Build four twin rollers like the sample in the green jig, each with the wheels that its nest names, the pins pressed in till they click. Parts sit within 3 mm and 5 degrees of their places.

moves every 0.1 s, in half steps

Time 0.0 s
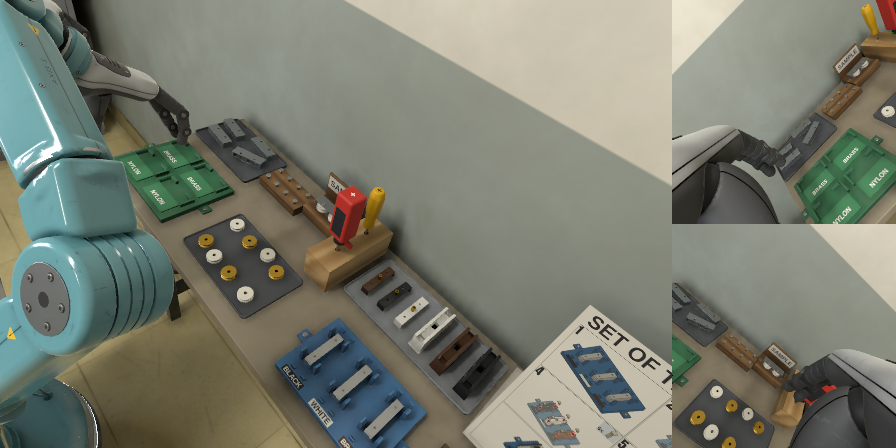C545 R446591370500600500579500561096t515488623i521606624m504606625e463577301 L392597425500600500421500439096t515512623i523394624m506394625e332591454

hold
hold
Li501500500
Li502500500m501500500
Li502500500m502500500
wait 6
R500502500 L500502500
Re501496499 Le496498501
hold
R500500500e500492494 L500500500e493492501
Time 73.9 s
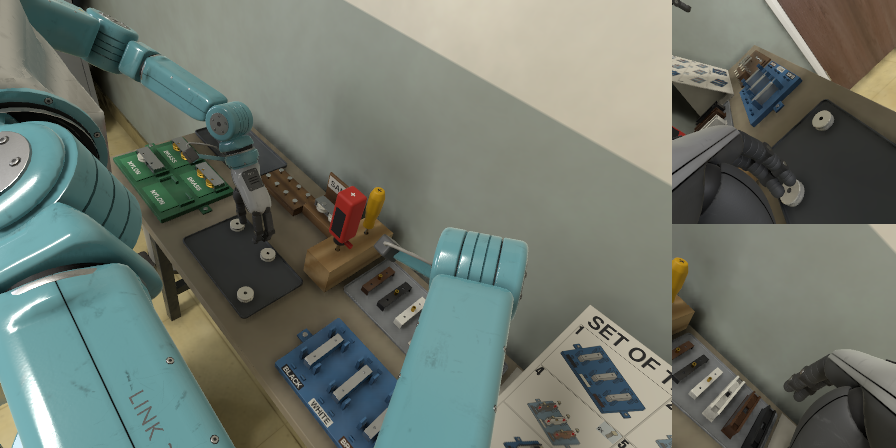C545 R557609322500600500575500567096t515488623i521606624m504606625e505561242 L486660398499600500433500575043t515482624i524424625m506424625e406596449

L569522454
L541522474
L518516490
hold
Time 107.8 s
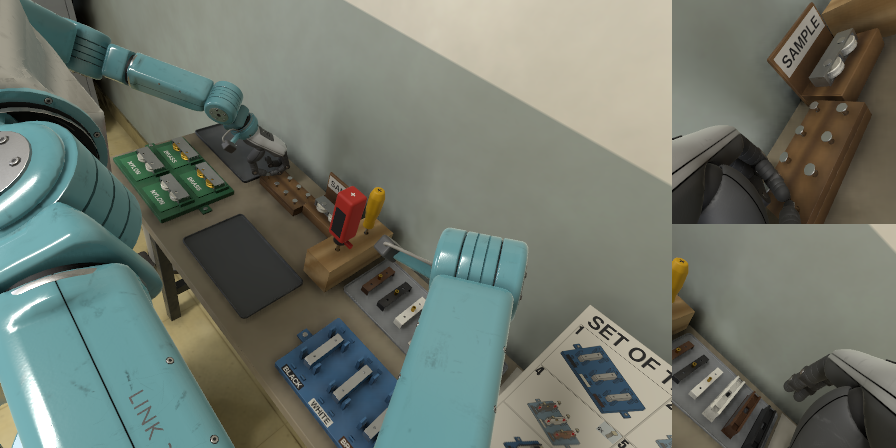C545 R557609322500600500574500567096t515488623i521606624m504606625e505561242 L487666452500600500404500471002t517467607i519445608m506456573e393602449

L496472501m500500498
L476472506499496499500
L450478510499490499500e449488518
L415488519500482500500e422486518
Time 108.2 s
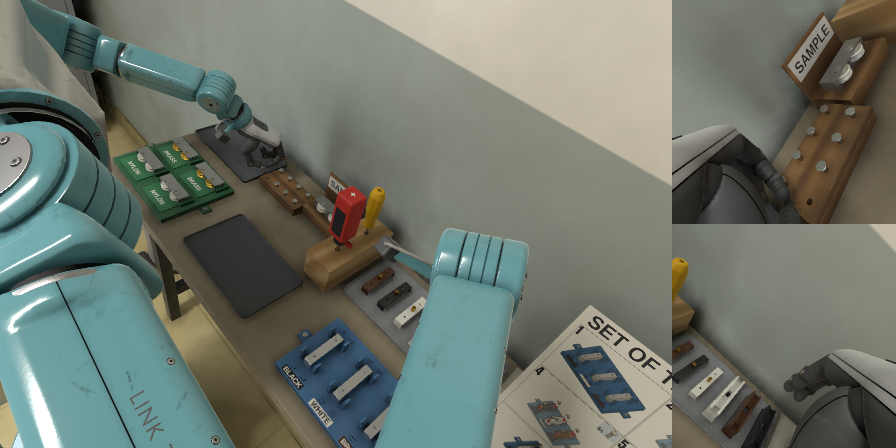C545 R557609322500600500574500567096t515488623i521606624m504606625e505561242 L482661453501600500405501467001t517467607i519445608m506456571e387600452

L394496525500478500500
L382500527500478500500
L382502527500478500500
L385502528499476501500
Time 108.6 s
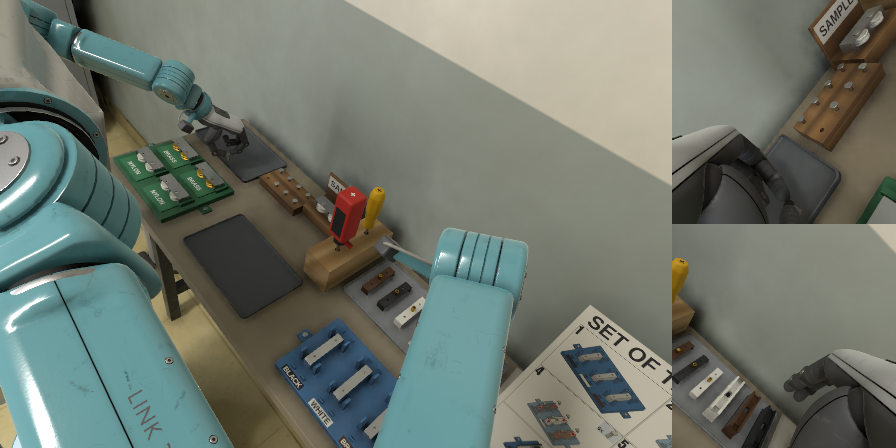C545 R557609322500600500574500567096t515488623i521606624m504606625e505561242 L458660459501600501412501453001t517467607i519445608m506456571e365596454

L391502525499476501500
L408500520499478501500
L428500516500478500500
L451502511501482501500
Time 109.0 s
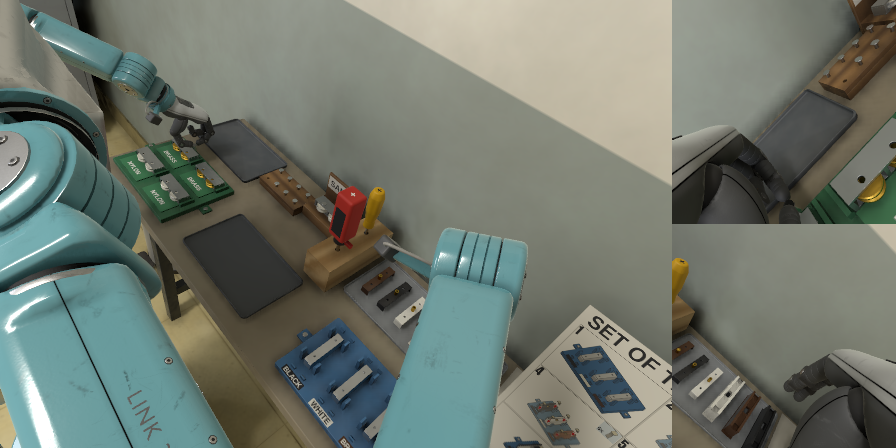C545 R557609322500600500574500567096t515488623i521606624m504606625e505561242 L438660463501600500421501438001t517466607i519445608m506456571e349588452

L471502507501486501500
L487500504500492500500
hold
hold
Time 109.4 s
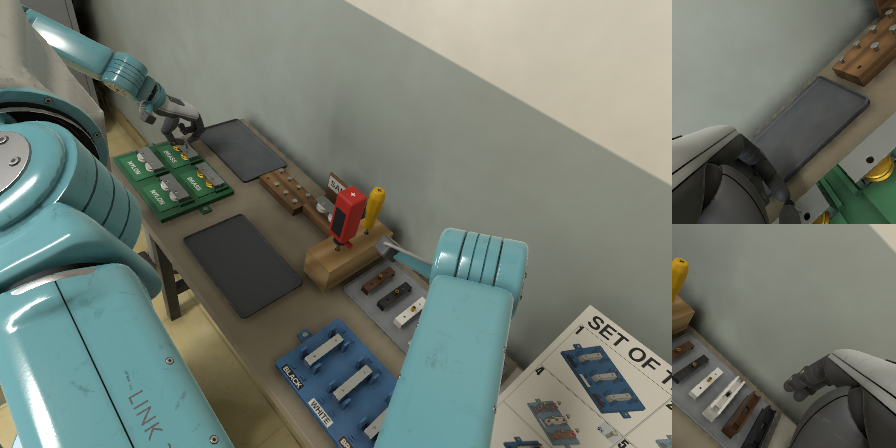C545 R557609322500600500575500567096t515488623i521606624m504606625e505561242 L434660464501600500426501433001t517466607i519445608m506456571e347587452

hold
L500508500
L499516499
L499518499
L500516500
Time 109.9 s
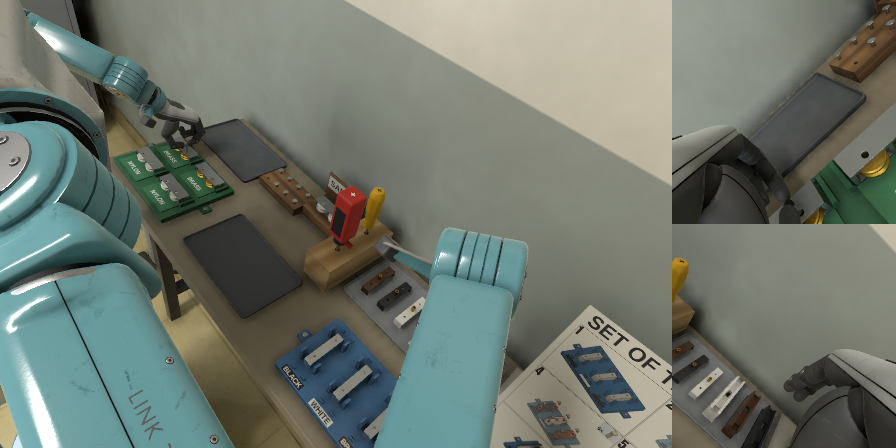C545 R557609322500600500574500567096t515488623i521606624m504606625e505561242 L434663464501600500425501433001t517466607i519445608m506456571e347588451

L501514501
L501514501
L501512501
hold
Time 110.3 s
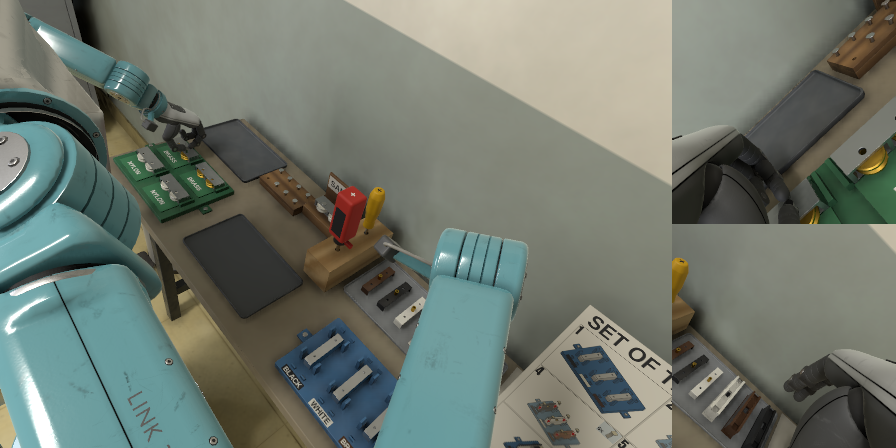C545 R557609322500600500574500567096t515488623i521606624m504606625e505561242 L435665464501600500425501433001t517466606i519445608m506456571e348590451

hold
hold
L500502500500500503500
Li500501500
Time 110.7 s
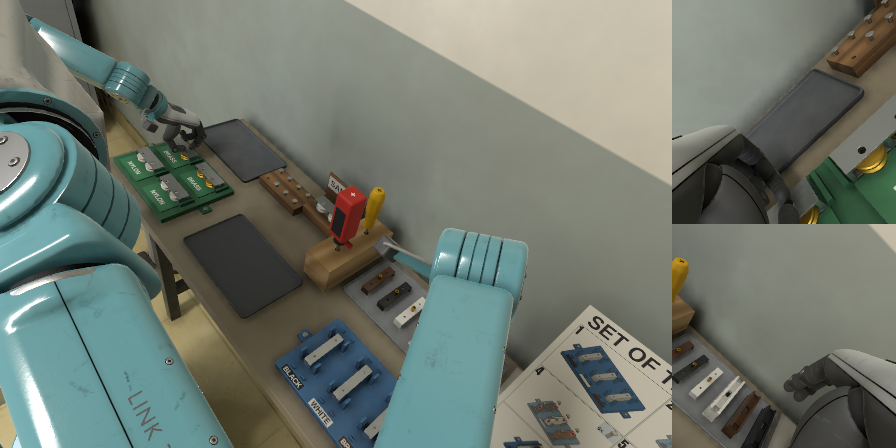C545 R557609322500600500574500567096t515488623i521606624m504606625e505561242 L435665464500600500425501433001t517466606i519445608m506456571e348590451

L500502500499498501500t500501500i500499500
Lt500502500i500498500
Lt500503500i500497500
L499500499t500503500i499497500
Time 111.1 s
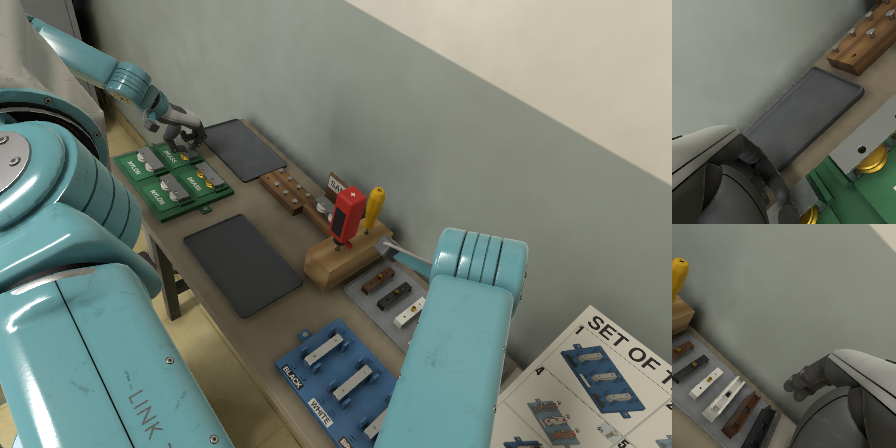C545 R557609322500600500574500567096t515488623i521606624m504606625e505561242 L435666464500600500426500433003t517467606i519443608m506456571e348590451

L499496499t500506502i499493500m500500501
L500494500t500508501i499492500m500500502
L504492504t500504500m500500502
L508490509t500500499m500500502
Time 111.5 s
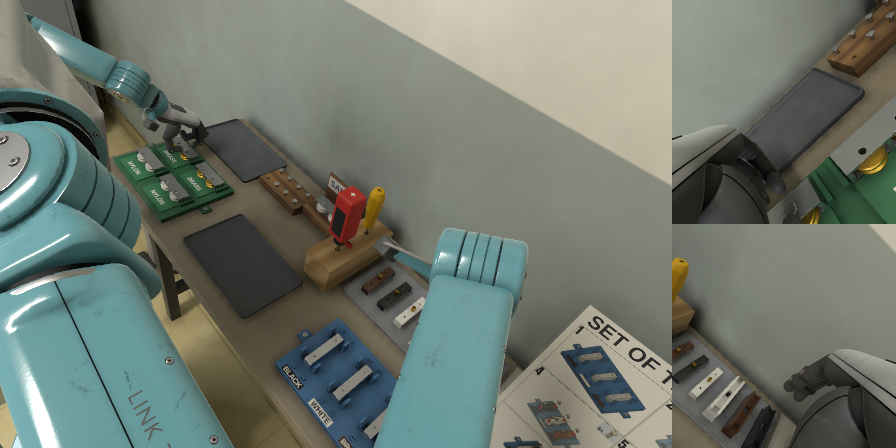C545 R557609322500600500574500567096t515488623i521606624m504606625e505561242 L435665464500600500426500433014t517475607i518435608m506456572e348590451

L513494515t500498500e511494509
L513500518t500498500m500500501
L508510512m500500501
L503522503
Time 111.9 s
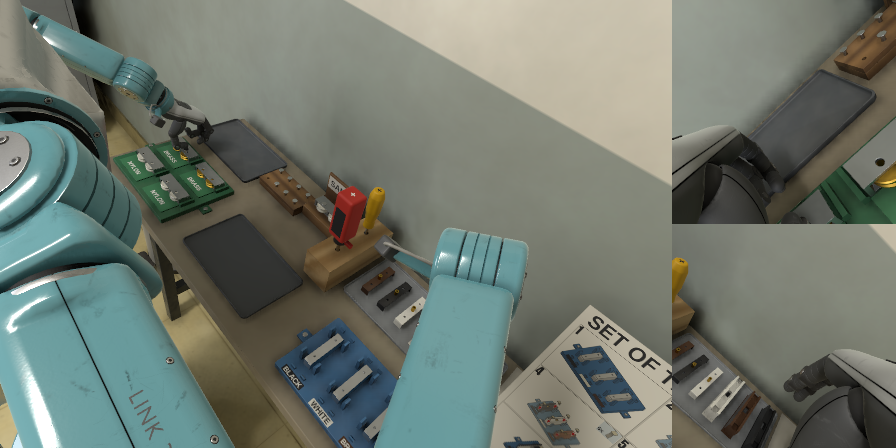C545 R557609322500600500575500567096t515488623i521606624m504606625e505561242 L437665467500600500426500433012t517472606i517434608m506456574e350590452

L500530500
L499536499
L499532499
hold
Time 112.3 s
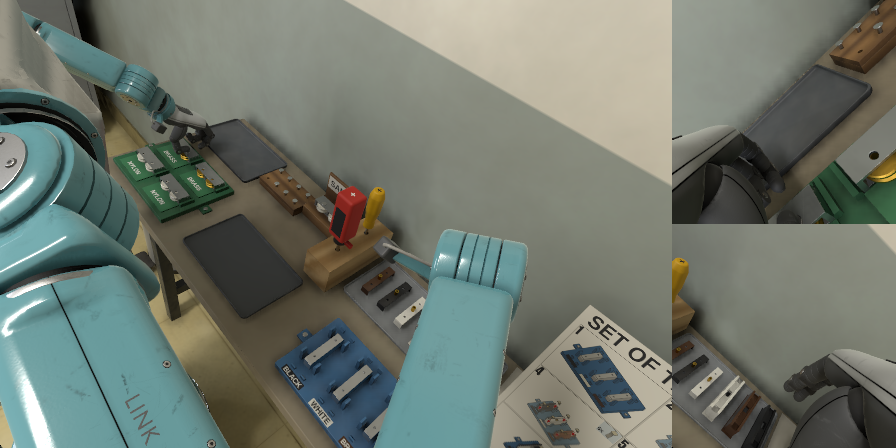C545 R557609322500600500574500567096t515488623i521606624m504606625e505561242 L437668467500600500426500433011t516471603i517434608m506456574e351592451

Lt502502503
Lt502502504
hold
L497510500t502503505
L500494500
L500480500t502504505
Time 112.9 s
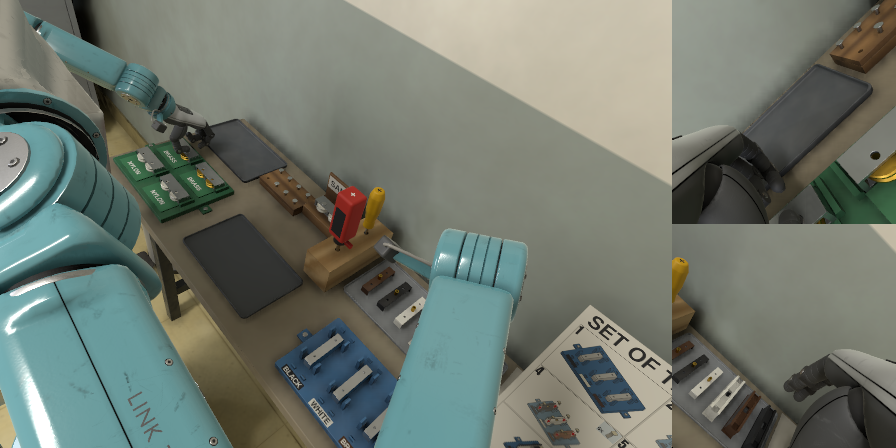C545 R557609322500600500575500567096t515488623i521606624m504606625e505561242 L437667467499600499426499433011t517471606i517434608m506456574e351591452

L499470499t502503504
L519472497t499500500
L553486493t499498498
L590498487
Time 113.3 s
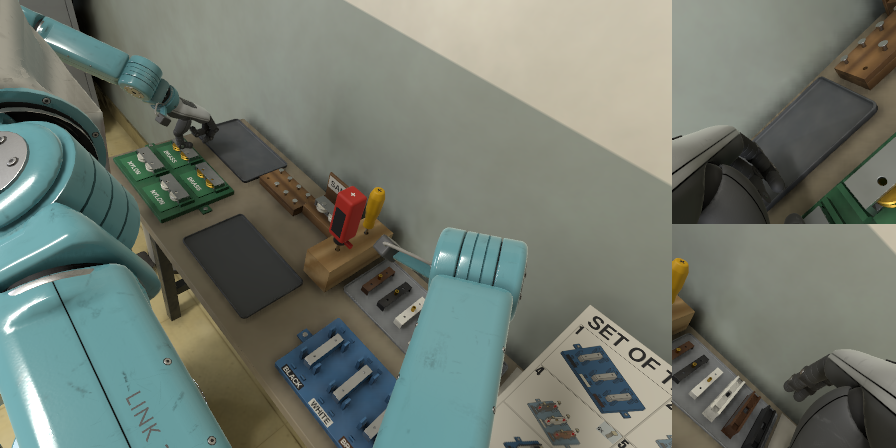C545 R557608322500600500575500567096t515488623i521606624m504606625e505561242 L442662467500600500426500433013t518473608i517434608m506456574e354592453

L619502483
L637502479
L643500480e635538486
L640500480e634522479
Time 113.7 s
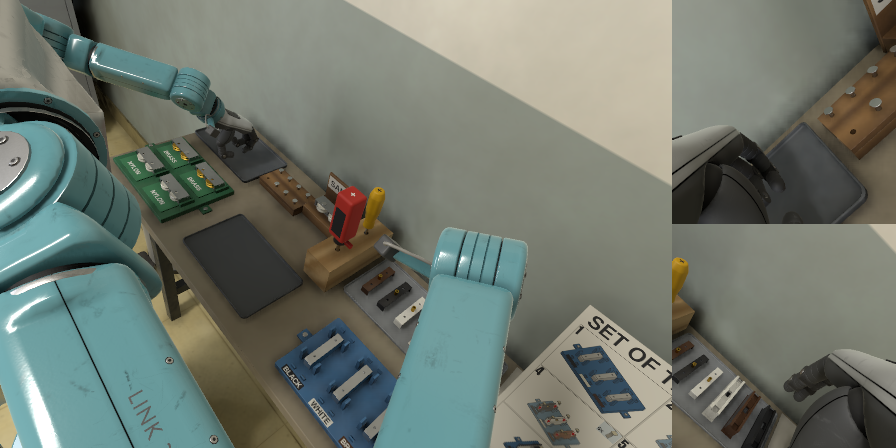C545 R557609322500600500575500567096t515488623i521606624m504606625e505561242 L469663463499600499426499433012t518472607i517434608m506456574e379602450

L631502482e629512470
L609502483
L574504487
L540504494
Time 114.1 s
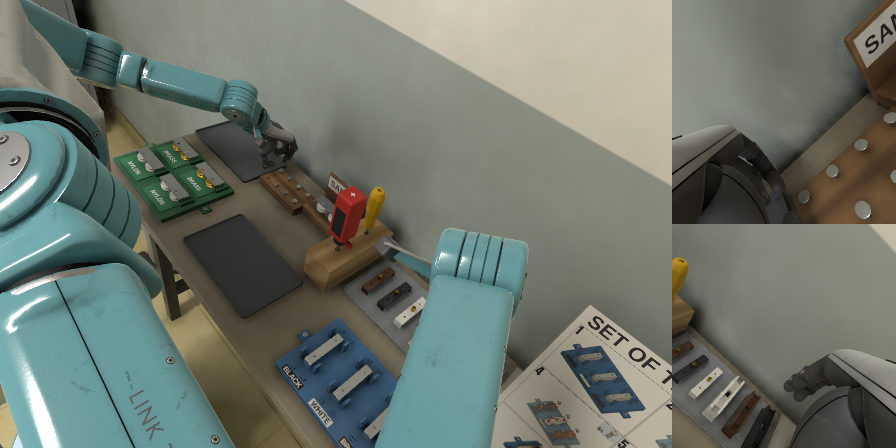C545 R557609322500600500575500567096t515488623i521606624m504606625e505560242 L492663459499600499426499433012t518472607i517434608m506456574e402604444

L516502499
hold
hold
hold
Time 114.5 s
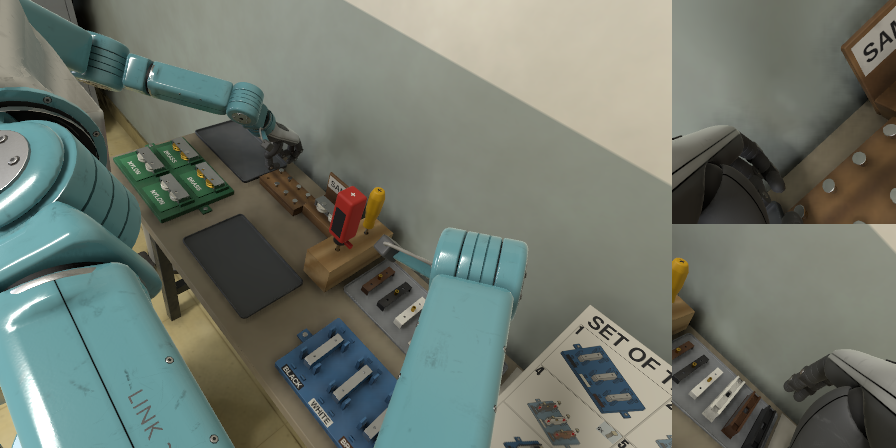C545 R557609322500600500574500567096t515488623i521606624m504606625e505560242 L494664459500600500426499433012t518472607i517434608m506456574e403604443

L499514501501502499500t500496500i501506500
L499528499
L499522499i501506500
Lt500498499i501506499
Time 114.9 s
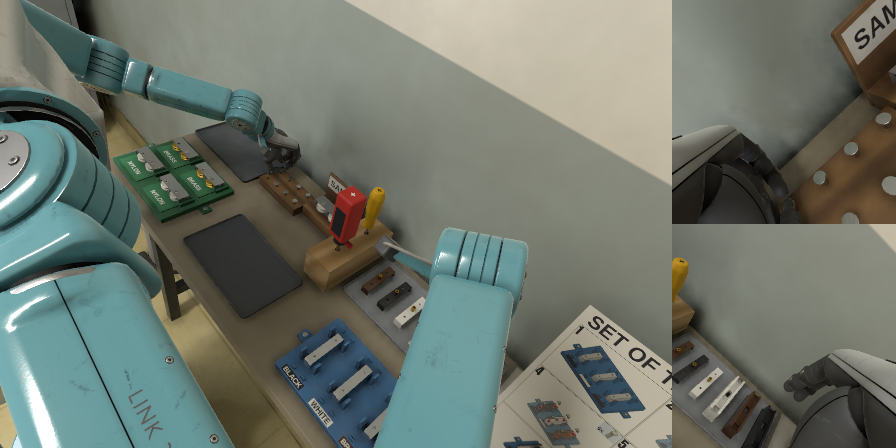C545 R557609322500600500575500567096t515488623i521606624m504606625e505560242 L494667459500600500425500433005t518469607i519440608m506456574e403605442

L500500500t500498500i500506500
Lt500498500i500505500
Lt500497500i500505500
Lt500499500i500501500
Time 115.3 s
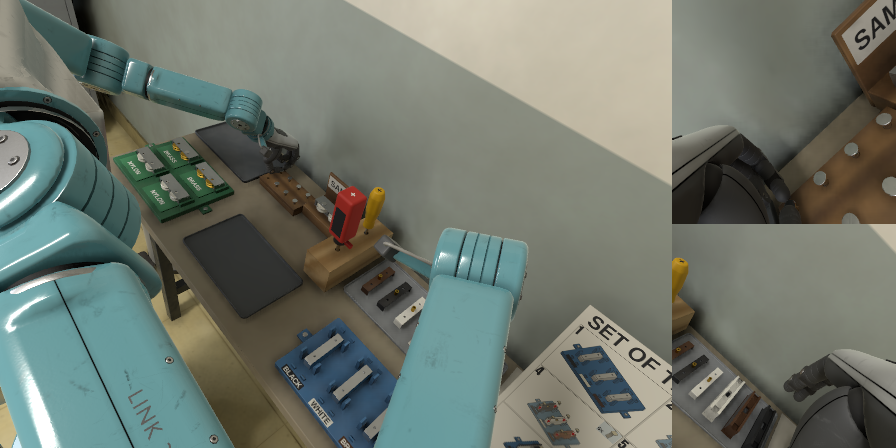C545 R557609322500600500575500567096t515488623i521606624m504606625e505560242 L494667459500600500425500433001t518467607i519445609m506456574e403605442

Lt500500499i500502499m500500499
L500500500m500500498
L500494500m500500497
L500484500t500499499
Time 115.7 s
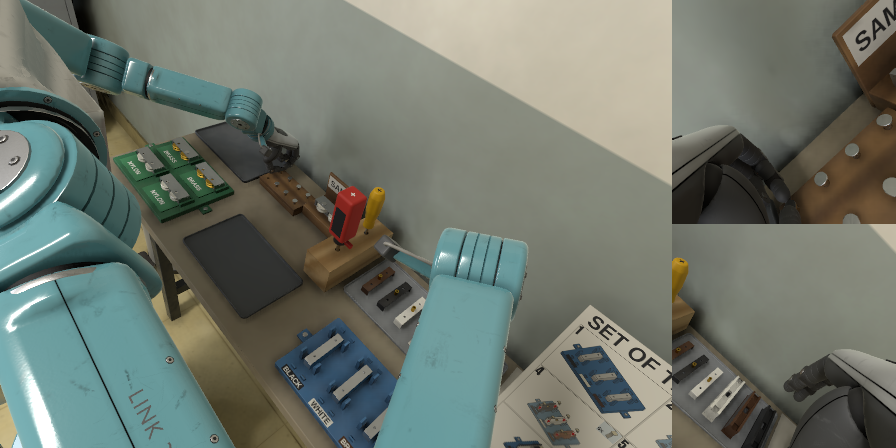C545 R557609322500600500574500567096t515488623i521606624m504606625e505560242 L494666459500600500425500433001t518467607i519445608m506456572e403605442

L499472501m500500498
L487470504
L463474509
L431484513
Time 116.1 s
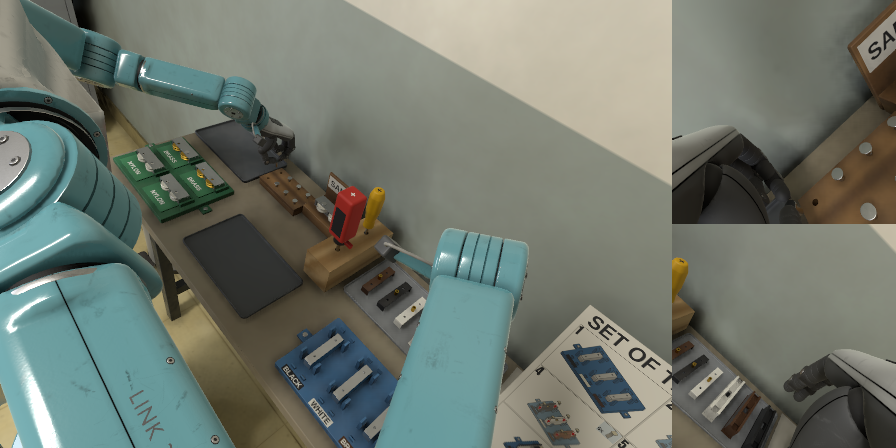C545 R557609322500600500574500567096t515488623i521606624m504606625e505560242 L489661460500600501425501433001t518467606i519445609m507456570e399604445

L400492520e402490534
L383500522e386482532
L378502523e384476526
L380500524
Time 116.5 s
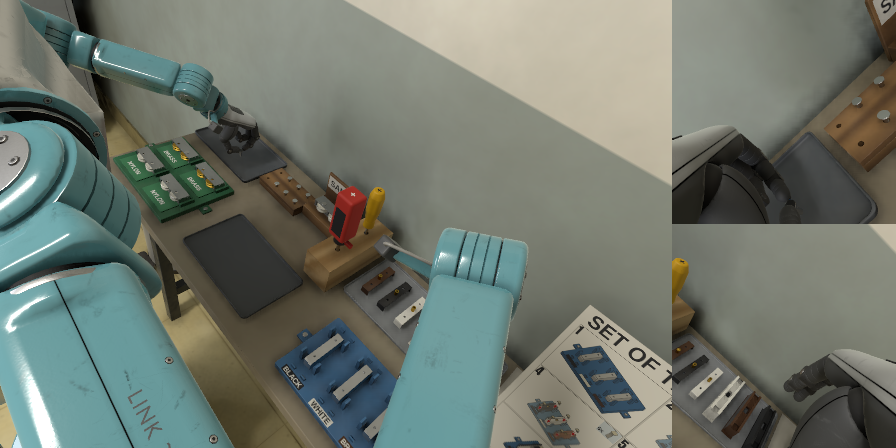C545 R557609322500600500574500567096t515488623i521606624m504606625e505561242 L464660465501600501425501433001t518467606i519445609m507456570e376601452

L378502526
L380502524
L384500523
L397500520
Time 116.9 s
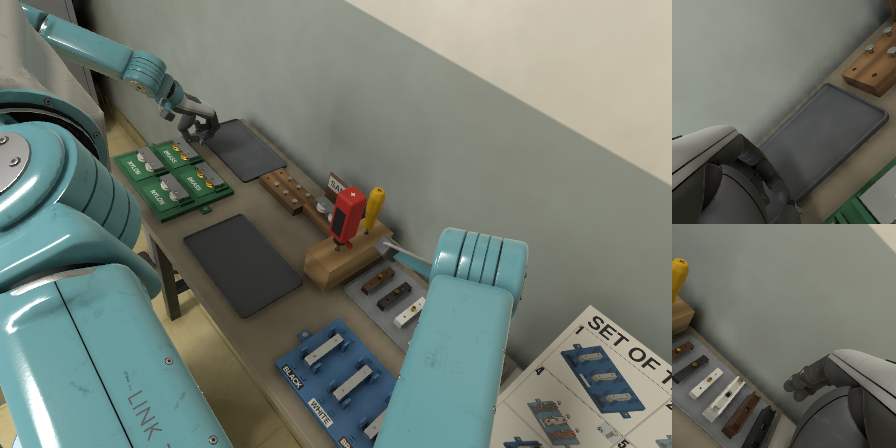C545 R557609322500600500574500567096t515488623i521606624m504606625e505561242 L440660470501600501425501433001t518467606i519445609m507456570e353591453

L416502516
L438502512
L460502509
L477500504
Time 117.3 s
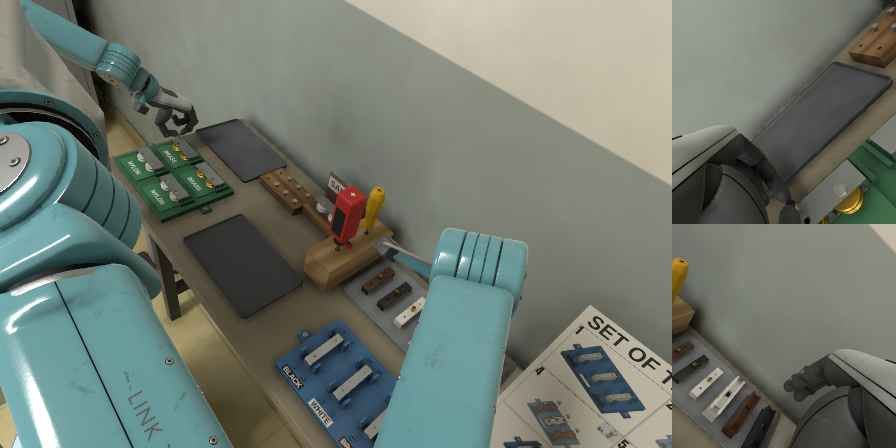C545 R557609322500600500575500567096t515488623i521606624m504606625e505561242 L428660472500600500425501434001t518467606i519445609m507456570e343582452

hold
hold
hold
L503508500
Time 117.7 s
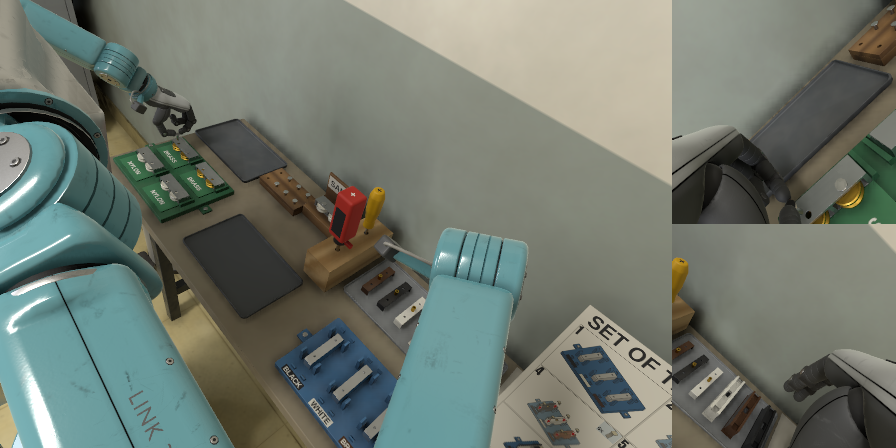C545 R557609322500600500575500567096t515488623i521606624m504606625e505561242 L427660472500600500425500433001t518467606i519445609m507456570e342581452

L501514499
L501516499
L500516500
L500516500
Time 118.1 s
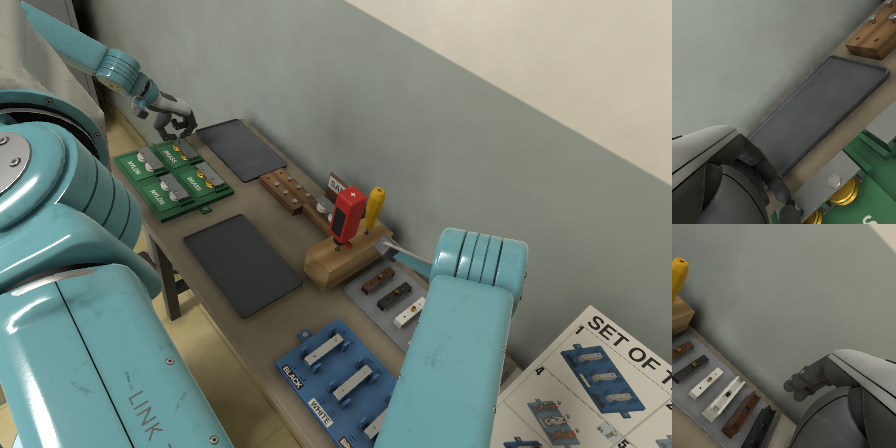C545 R557609322500600500574500567096t515488623i521606624m504606625e505561242 L428664472500600500425500433001t518467606i519445609m507456570e343583452

L500516500
L500512500t500499500i500503498
hold
hold
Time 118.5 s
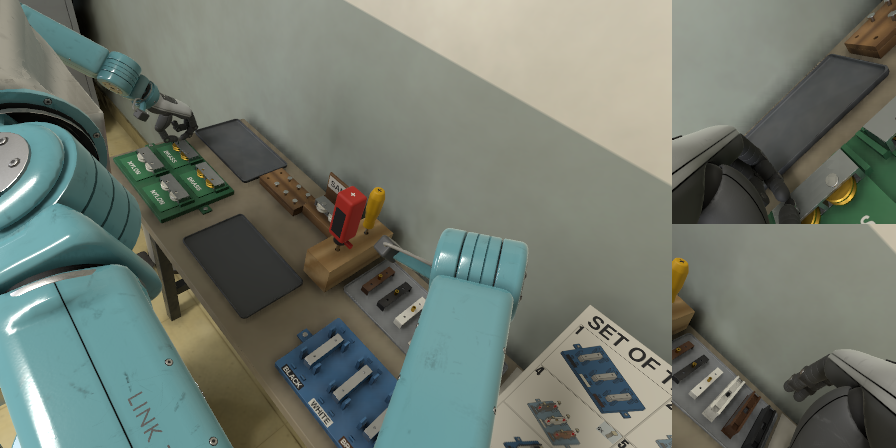C545 R557609322500600500574500567096t515488623i521606624m504606625e505561242 L428665472501600500425501433001t518466606i519445608m507456570e344584452

L500504500499498501500i500502499
L501502501i500501500
L501500501t500501500i500499500
Lt500502500i500498500
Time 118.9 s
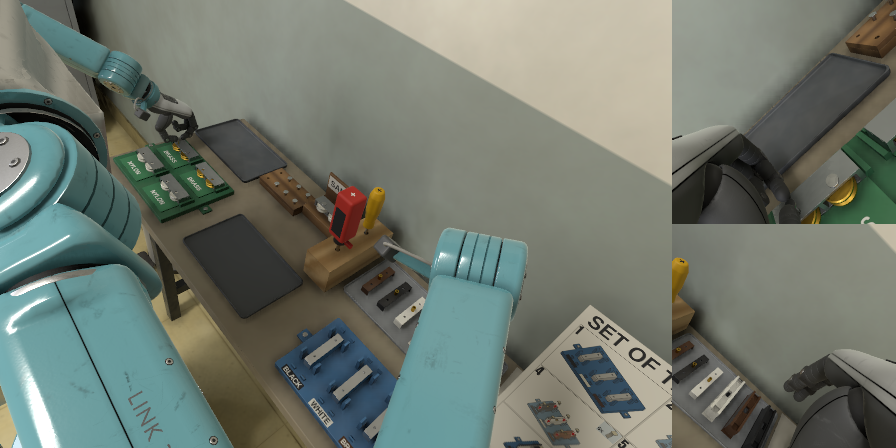C545 R557609322500600500574500567096t515488623i521606624m504606625e505561242 L428665472500600500426500433001t518467606i519445608m507456570e344584452

L500502500t500504501i500497500
L499500499t500504500i500497500
L499498499t500507501i499491500m500500502
L499494501t500503500
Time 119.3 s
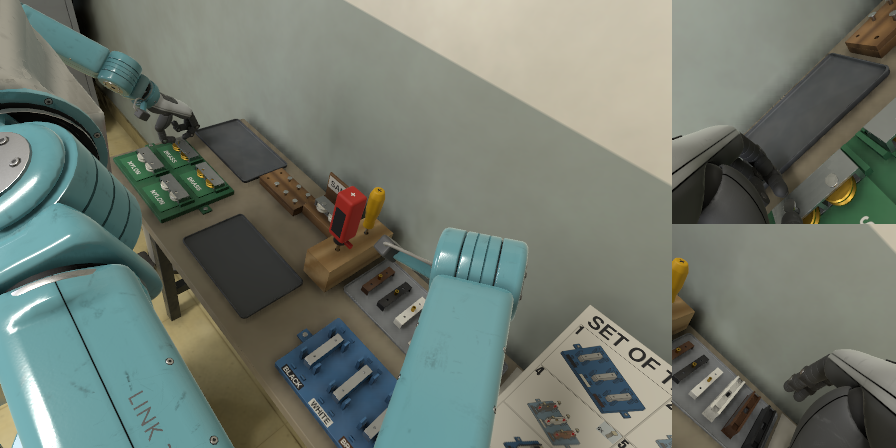C545 R557609322500600500574500567096t515488623i521606624m504606625e505561242 L428665472500600500426500433011t518473607i518438608m507456571e344584452

L503492503t500500499m500500503
L507492507t500498499
L513496512
L515500516
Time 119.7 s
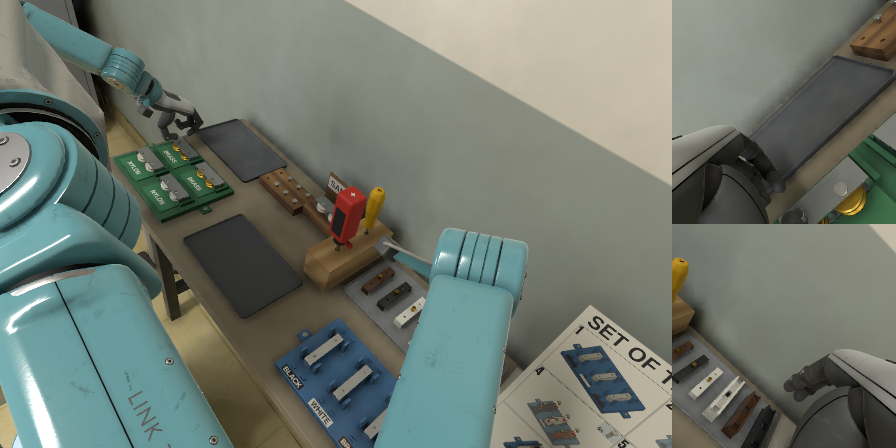C545 R557609322500600500575500567096t515488623i521606624m504606625e505561242 L430663474500600500426500433012t518472606i518434608m507456574e345584452

L509512510
L503524503
L499532499m500500501e510512499
L499538499t500501501
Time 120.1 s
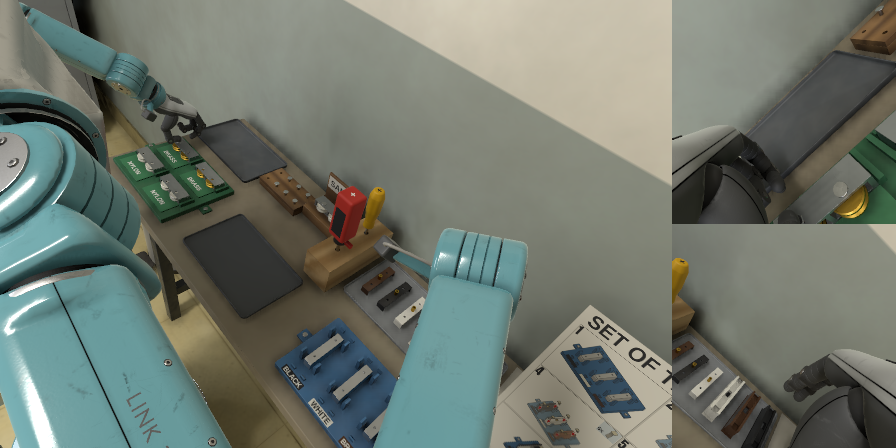C545 R557608322500600500574500567096t515488623i521606624m504606625e505561242 L430667475500600500426500433010t517471604i518434608m506456574e347586452

L500530497
L499522499t501502503
Lt502503504
Lt502503505
hold
L499510499t503504506
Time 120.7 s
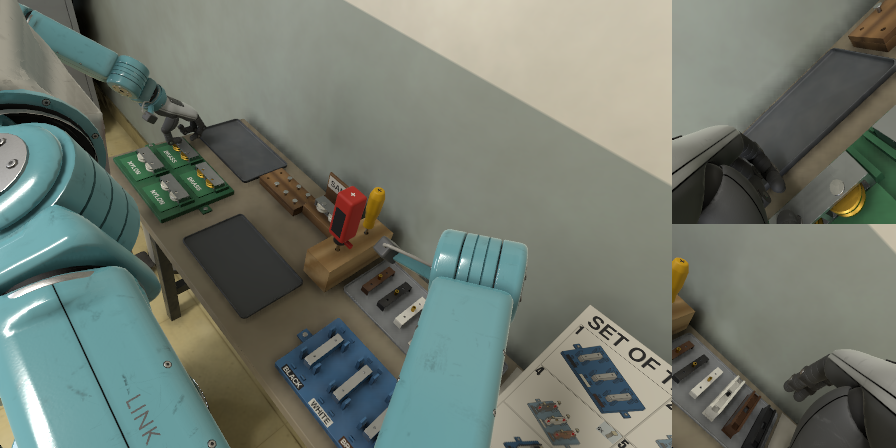C545 R557609322500600500574500567096t515488623i521606624m504606625e505561242 L430668475500600500426500433010t516471604i518434608m506456574e347587452

L499496499
L499480499t503505505
L500470497
L515472492501502499500t500500499
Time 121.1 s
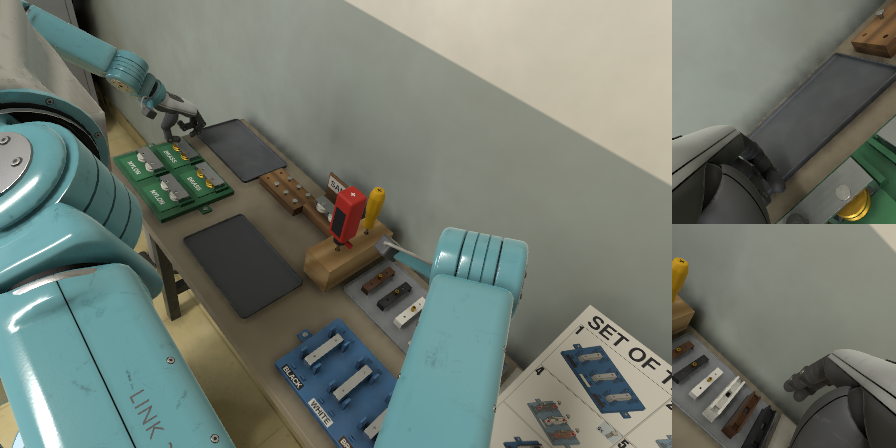C545 R557609322500600500574500567096t515488623i521606624m504606625e505561242 L430664475500600500426500433014t519475609i518434608m506456575e346584453

L545486478500508500500t499498497
L578496465500514500500t498498497
L605500452500520500500
L621502443500522500500
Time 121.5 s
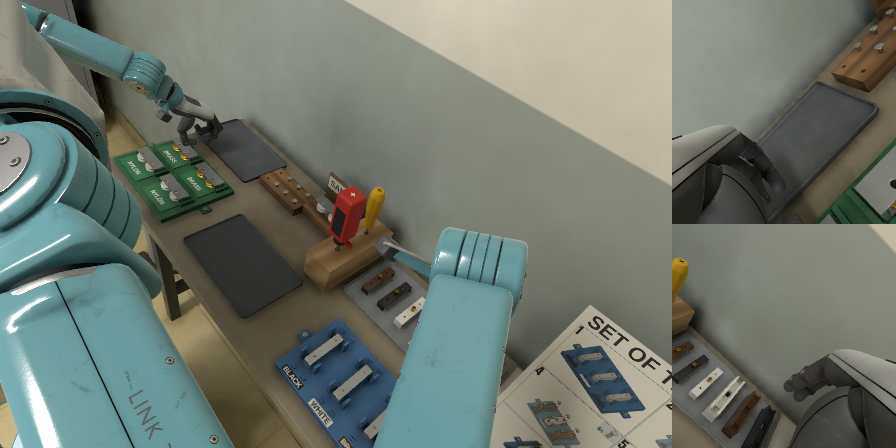C545 R557609322500600500575500567096t515488623i521606624m504606625e505561242 L445662468500600500420500440013t518473606i518434608m506456575e356592453

L627500441500522500500t500499500e604548496
L625500442500524500500e608538495
L625500442501524499500e611530489
L621502443501522499500
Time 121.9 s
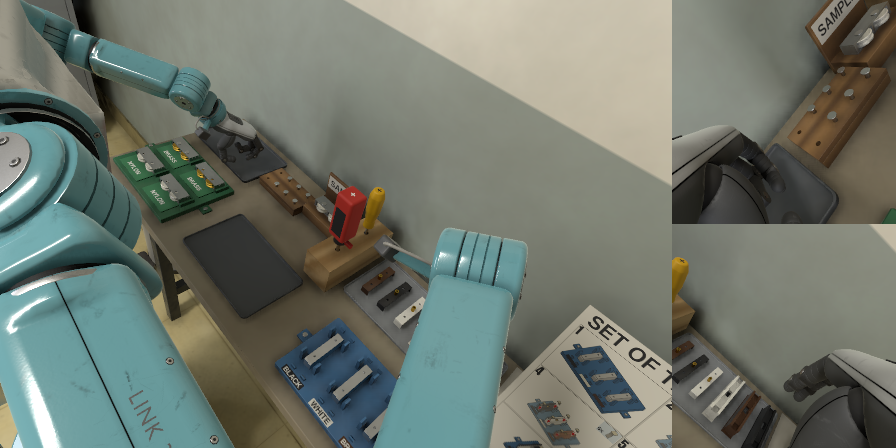C545 R557609322500600500575500567096t515488623i521606624m504606625e505561242 L472663456500600500411499455012t517472606i518434608m506456575e378600452

L613500447500522500500
L593502457500522500500
L565502471500518497500
L535502485500510497500
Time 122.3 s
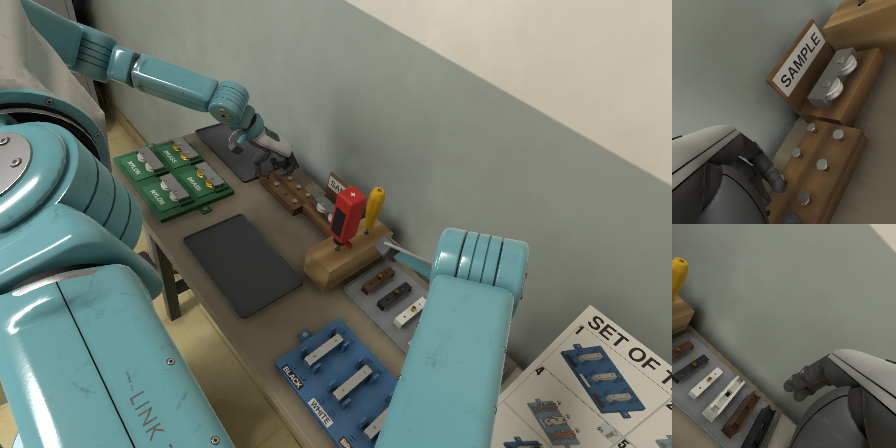C545 R557609322500600500575500567096t515488623i521606624m504606625e505561242 L492663446500600500405500469012t517472606i518434608m506456575e397602448

L513500494
hold
L500500500500500500500
hold
L499504499t500498500i500503500
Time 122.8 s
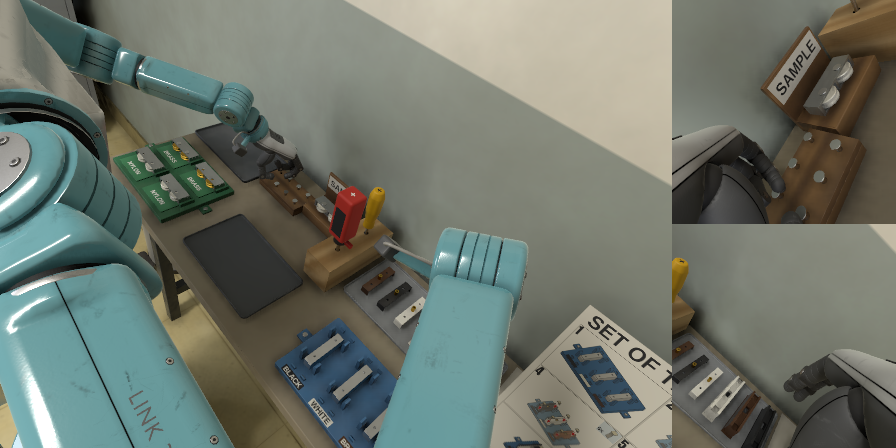C545 R557609322500600500574500567096t515488623i521606624m504606625e505561242 L493663445500600500405500470012t517472606i518434608m506456575e399602447

L499516499500502500500t500495500i500506500
L496530498
L499524499i501506500
Lt500498500i501506500
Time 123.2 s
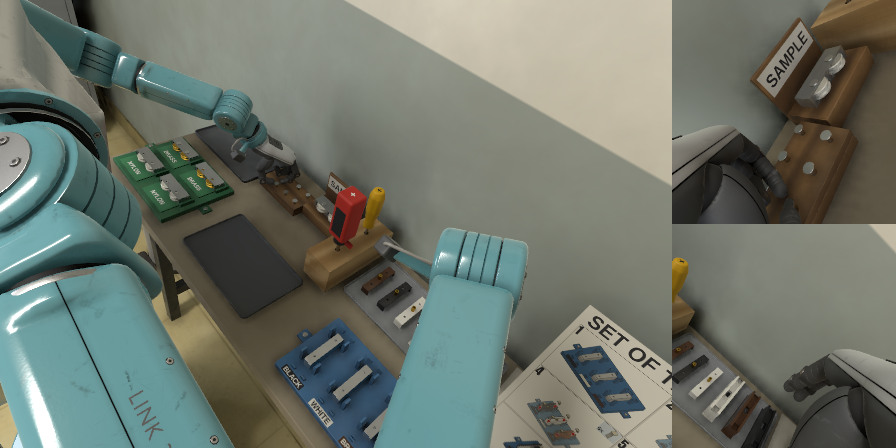C545 R557609322500600500575500567096t515488623i521606624m504606625e505561242 L493667445500600500404500471004t517467606i518440608m507456575e399604446

L500500500i501506500
Lt500498500i500506499
Lt500501500i500501499
Lt500500499i500501499m500500498
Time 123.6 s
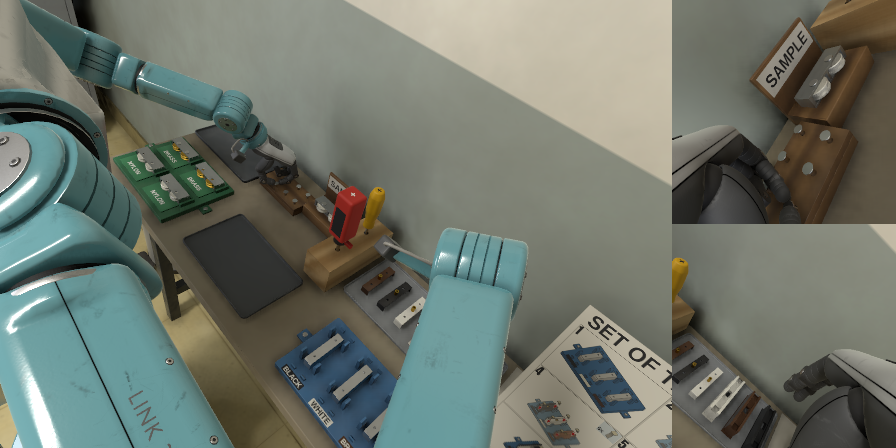C545 R557609322500600500575500567096t515488623i521606624m504606625e505561242 L493667445500600500404500471001t517467607i519445608m507456575e399604446

Lm500500497
L500498500t500498499i500502499
L500494500m500500498
L500484500
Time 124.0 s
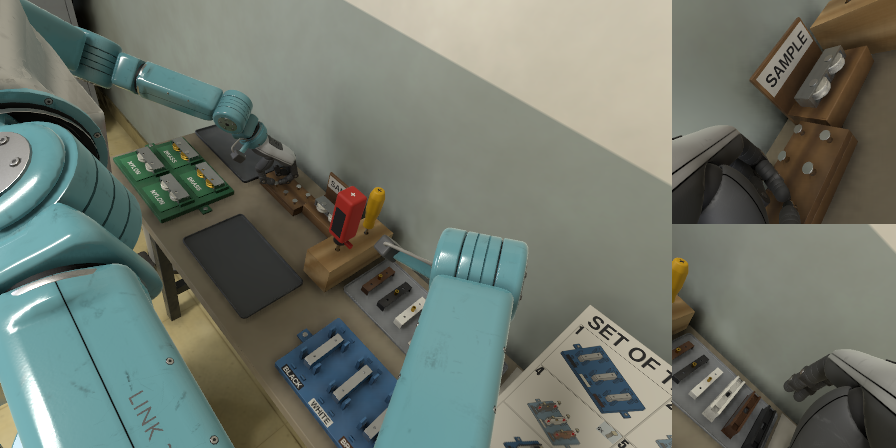C545 R557609322500600500574500567096t515488623i521606624m504606625e505561242 L493667445500600500404500471001t517467607i519445608m507456572e398604446

L500474500
L487470498500496500500m500500499
L466474495500490500500
L435484494500484500500e441498515
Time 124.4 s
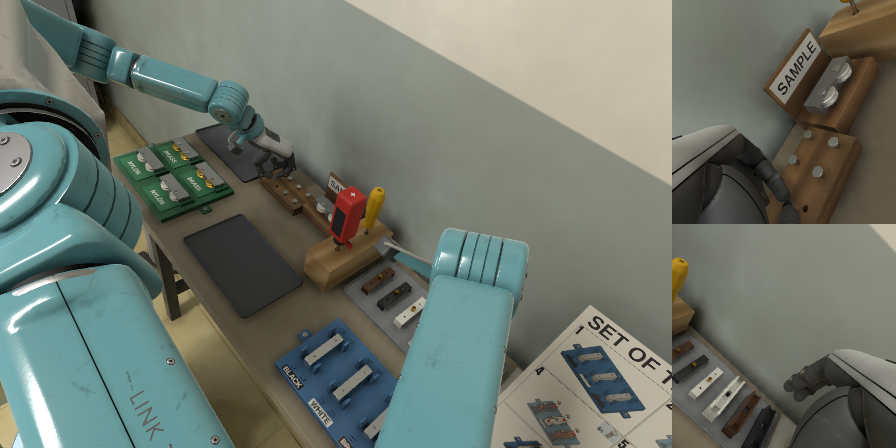C545 R557609322500600500574500567096t515488623i521606624m504606625e505561242 L490661445500600500405500468001t517467607i519445608m507456570e395603448

L407492492500478500500
L390498491500472500500
L390500491499470501500
L403500490499472501500
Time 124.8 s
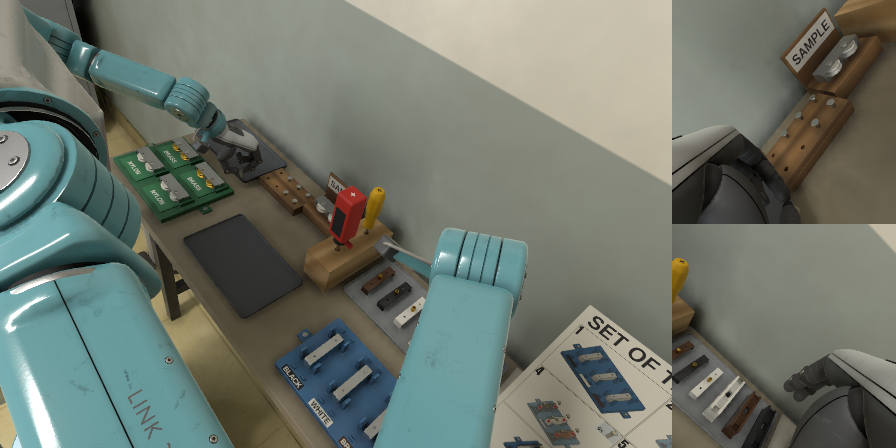C545 R557609322500600500574500567096t515488623i521606624m504606625e505561242 L468660443500600500413500451001t517467607i519445608m507456570e376604449

L421502493500472500500
L442502495501474501500
L463500498501478501500
L480500499499486501500
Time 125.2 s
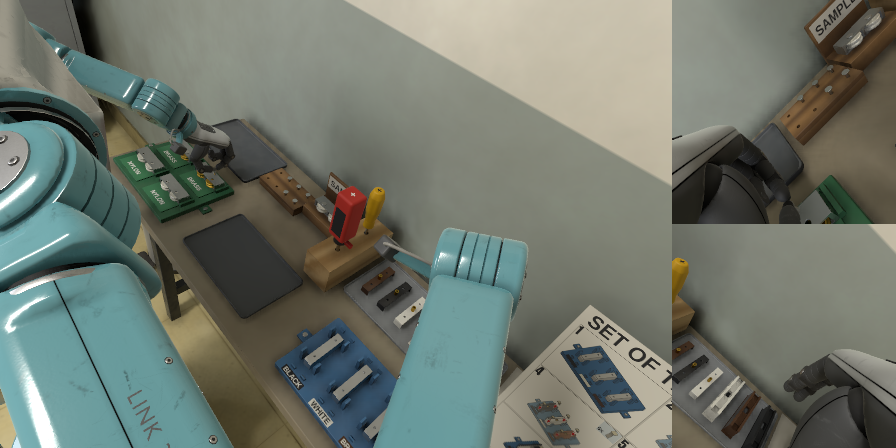C545 R557609322500600500575500567096t515488623i521606624m504606625e505561242 L455660442501600500424501435001t517467607i519445608m507456570e366604447

L493502498
hold
hold
L500500500
L500502500
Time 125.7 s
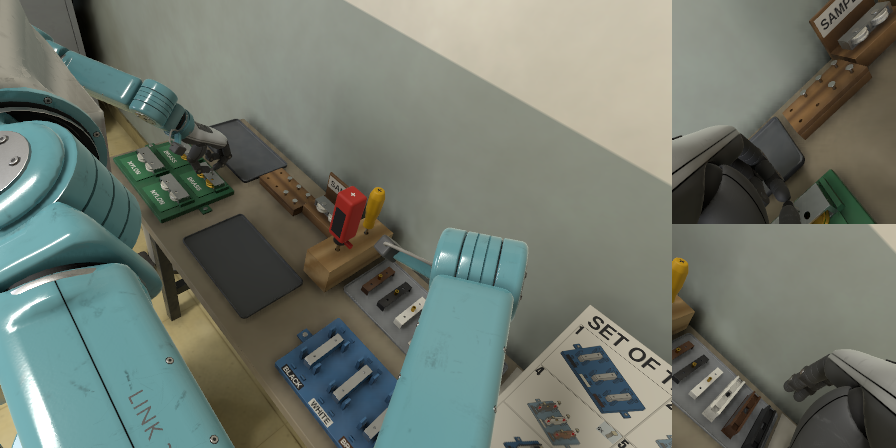C545 R557609322500600500575500567096t515488623i521606624m504606625e505561242 L454660442500600499425500433001t517467607i519445608m507456570e366604447

L500508497
L500514494
L500516494
L499516499
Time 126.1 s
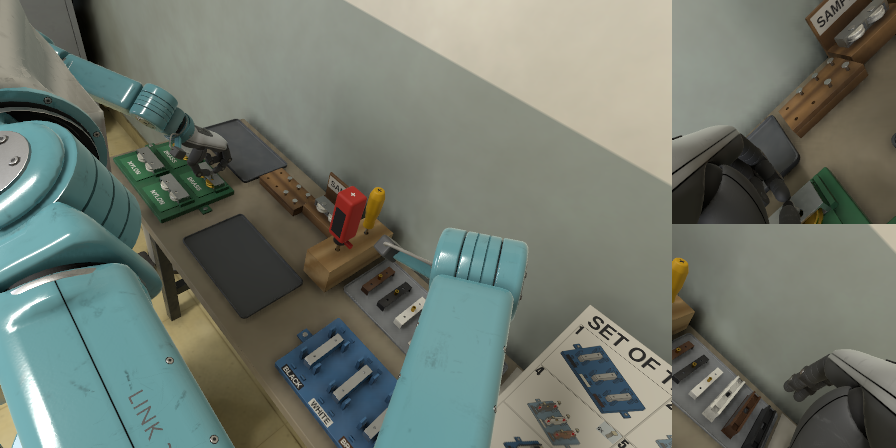C545 R557609322500600500574500567096t515488623i521606624m504606625e505561242 L454663441500600499425500433001t517467607i519445608m507456570e366605446

L500516503
L503516503
L501512501
hold
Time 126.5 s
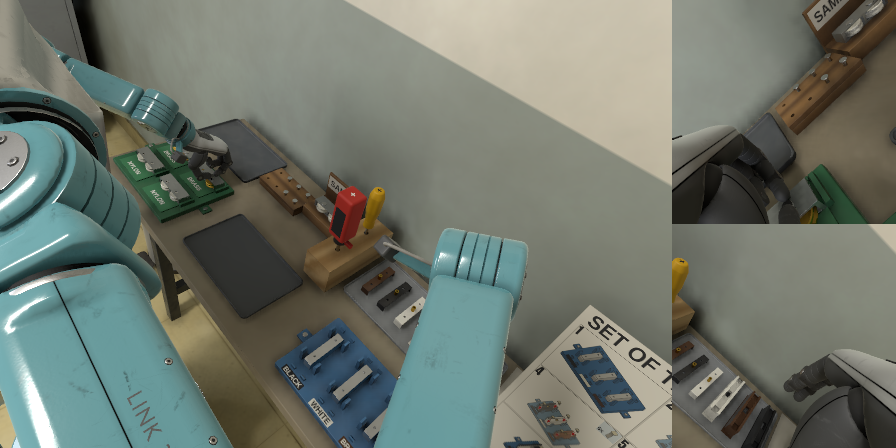C545 R557609322500600500574500567096t515488623i521606624m504606625e505561242 L455665441500600500425500433001t517466606i519445608m507456570e366606446

hold
hold
L500502500501500501500
L500500500i500501500e504498504
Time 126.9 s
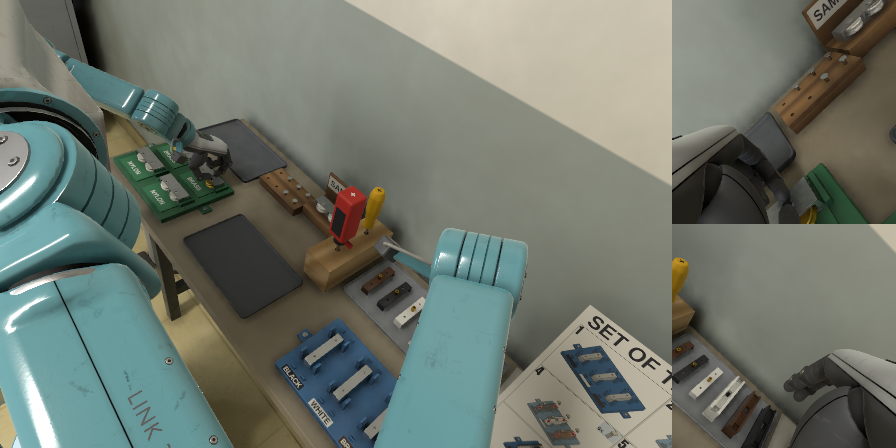C545 R557609322500600500574500567096t515488623i521606624m504606625e505561242 L455665441500600500425500433001t517466606i519445608m507456570e366606446

Lt500501500i500499500e504498504
L500500500501498499500t500502500i500498500
L499500499t500503501i500497500
L499500499500500500500t500503501
